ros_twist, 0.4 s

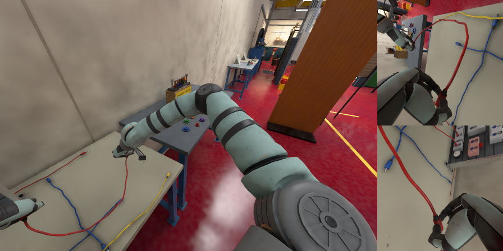R 592 -91 173, 42 -31 -85, 37 92 -16, 3, tips 15 27 90, 15 49 91, 5 37 53. L 500 213 195, 44 31 -84, -34 93 16, 2, tips 15 -28 90, 15 -48 92, 5 -38 53. Base. Head -38 31. Camera 107 -55 637, 64 -52 -57, -61 -79 5

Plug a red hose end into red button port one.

right_twist: {linear: {x: 0.023, y: 0.016, z: 0.044}, angular: {x: -0.02, y: 0.03, z: 0.38}}
right_gripper: {position: 0.000}
right_thumb: {thumb_x: 0.000, thumb_y: 0.000, thumb_z: 0.000}
right_index: {index_x: 0.000, index_y: 0.000, index_z: 0.000}
right_middle: {middle_x: 0.000, middle_y: 0.000, middle_z: 0.000}
left_twist: {linear: {x: -0.020, y: -0.018, z: -0.005}, angular: {x: 0.01, y: 0.04, z: -0.28}}
left_gripper: {position: 0.000}
left_thumb: {thumb_x: -0.002, thumb_y: 0.007, thumb_z: 0.004}
left_index: {index_x: -0.001, index_y: -0.005, index_z: 0.002}
left_middle: {middle_x: 0.000, middle_y: 0.000, middle_z: 0.000}
cmd_vel: {linear: {x: 0.000, y: 0.000}, angular: {z: 0.000}}
head: {pan: 0.00, tilt: 0.00}
